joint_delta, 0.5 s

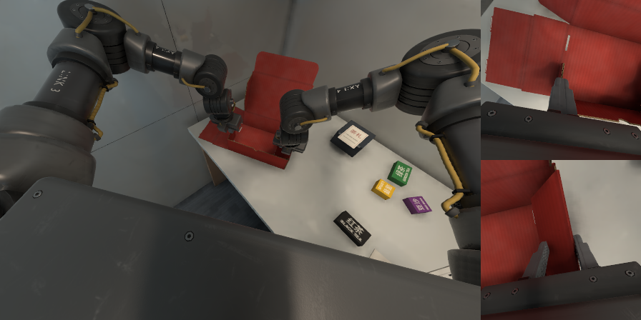R joints 97 2 -120 104 -71 -23 22, 529 -83 68, 44 -11 -89, -17 -98 4, 43. L joints 98 25 -114 108 -62 -18 -18, 546 162 90, 33 -6 -94, -17 -98 0, 0. Torso joints 706. Base. Camera 104 17 607, 50 12 -86, 23 -97 0

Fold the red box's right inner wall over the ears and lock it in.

R500494502493492507497490 L501505501502501501497500 T498 B500500500
